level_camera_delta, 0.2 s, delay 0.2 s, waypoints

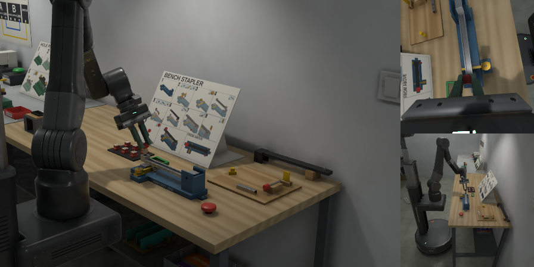R -175 558 1628, 40 90 -16, -73 22 -64, 19. Base. Camera 668, 1 30 95, 100 -2 0

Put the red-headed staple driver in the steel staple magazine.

R500500500500500500490 B500500500
